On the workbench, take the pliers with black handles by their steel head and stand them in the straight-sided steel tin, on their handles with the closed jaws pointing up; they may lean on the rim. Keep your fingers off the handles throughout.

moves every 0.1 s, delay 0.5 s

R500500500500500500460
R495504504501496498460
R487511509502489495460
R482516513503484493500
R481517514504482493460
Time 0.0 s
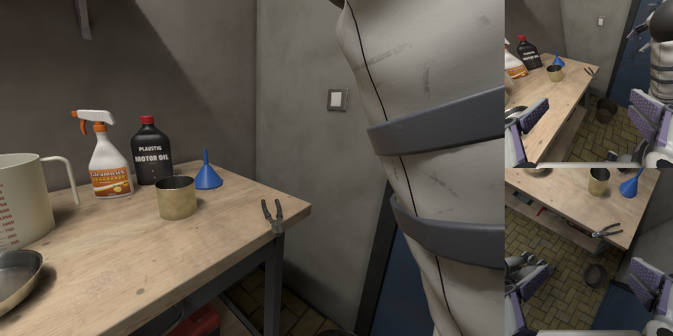C518 R553509327460588526532487594120e519478281 L462502263537544582592495461120e400512176

R482516513504483493473
R482516512504483493500
R483517512504483493500
R484517512504483493500e487509503
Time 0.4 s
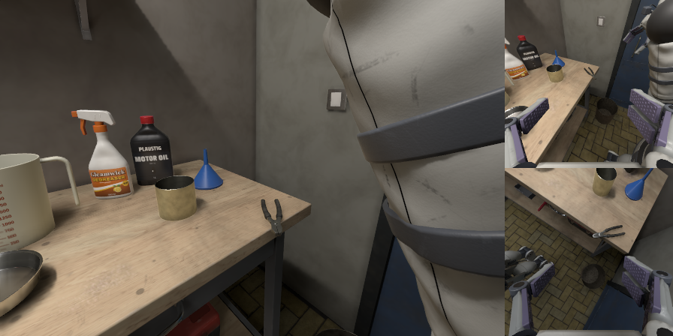C518 R548513330462590523518483597082e516480282 L462502263537544582592495461120e400512176

R484516511504483493500e487509504
R485516511504482493500
R485516510504482493500
R486517510504483493500
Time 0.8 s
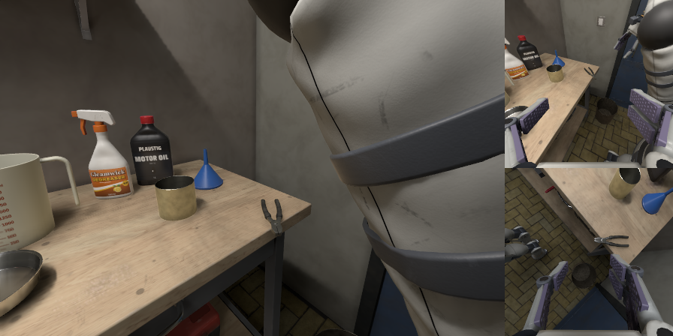C518 R542519335465592519494478597059e512482282 L462502263537544582592495461120e400512176

R487516510504483493500
R488515509504483493500
R488515509504483493500
R488516509504483493500e489510501
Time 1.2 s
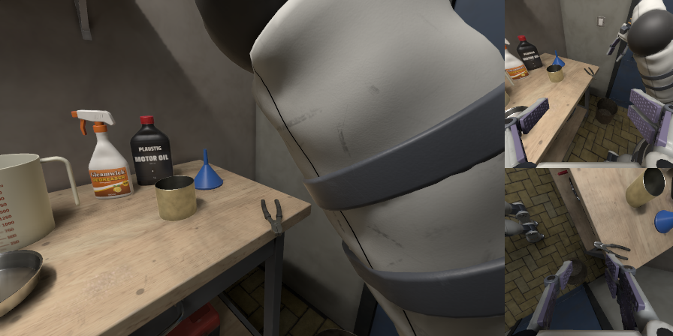C518 R535526340471594515467475591055e507486283 L462502263537544582592495461120e400513176

R489516508504483493500
R490516507504483493500
R491515507504483493500
R491516507504483492500e496502494
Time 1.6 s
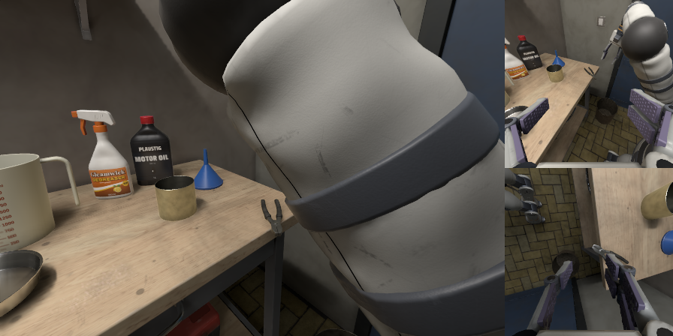C518 R529533344477596514443475578055e503489283 L462502263537544582592495461120e400513176

R491516507504483492500e502494490
R492515506504483493500e507490489
R493514505504482493500e507490490
R493516505504482493500e505494493
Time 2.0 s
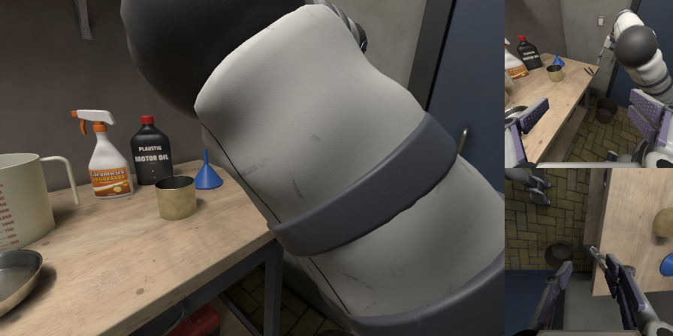C518 R524541348484598514420479557055e498493283 L462502263537544582592495461120e400512176

R494514505504483493500e504494493
R495515504504483493500e503496495
R495515504504483493500e502497495
R495516503504483493500e501498496
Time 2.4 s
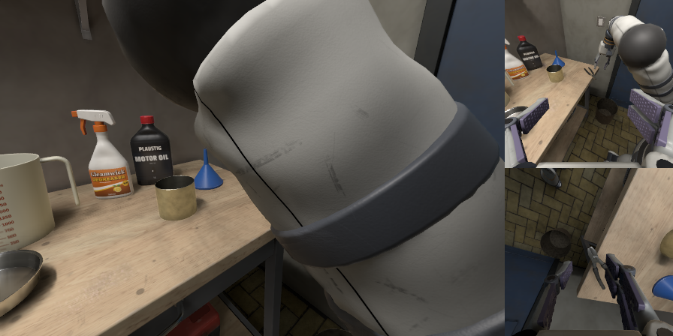C518 R521547350491598516407486533056e500490279 L462502263537544582592495461120e400513176

R497511502503487495500e501498497
R499504501
hold
R500500500500500500500
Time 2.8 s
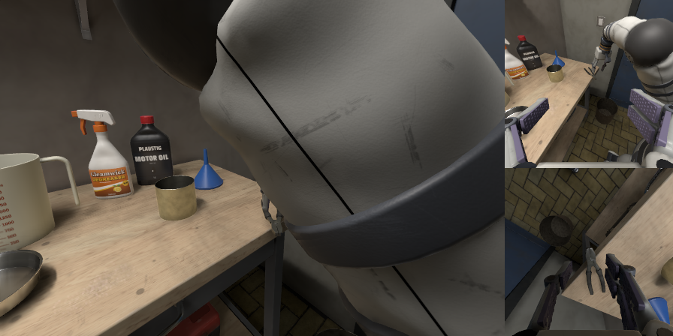C518 R519553352496598520401494511055e501488277 L462502263537544582592495461120e400512176

hold
R500508503504500500500e502498498
R499522507510501500487e503497496
R499528508510501500500
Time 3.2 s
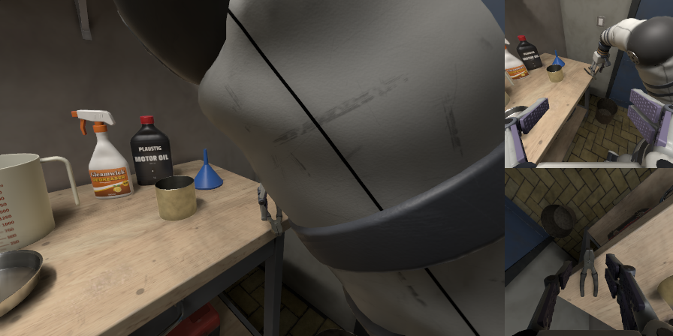C518 R518557353499597523400500496056e501488276 L462502263537544582592495461120e400513176

R500525507506501500500
R500518505
R500512503501500500500
R500507501
hold
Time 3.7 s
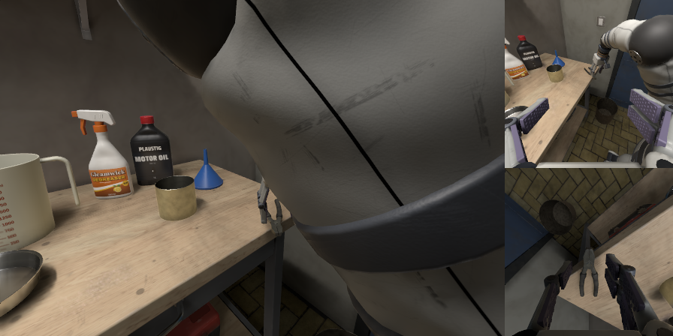C518 R518563355499595531400500497056e502487275 L462502263537544582592495461120e400513176

hold
R500500500500500500460
R500500500500500500460
R500500500500500500460
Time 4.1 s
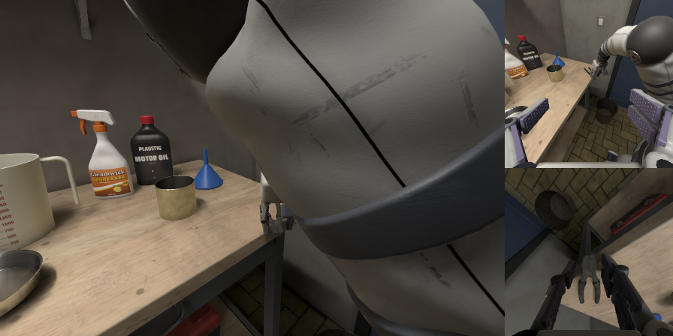C518 R518569357499594534400500497042e502488277 L462502263537544582592495461120e400513176

hold
R500500500500500500469
hold
hold
hold
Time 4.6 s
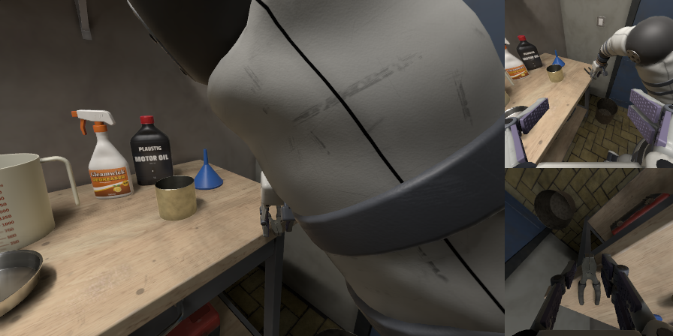C518 R518570357499594534400500497039e502488278 L462502263537544582592495461120e400513176

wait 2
R496492500493502501500
R493483500487504501500
R491479501484507501500
R491480501485508501500
R490481501485509501500
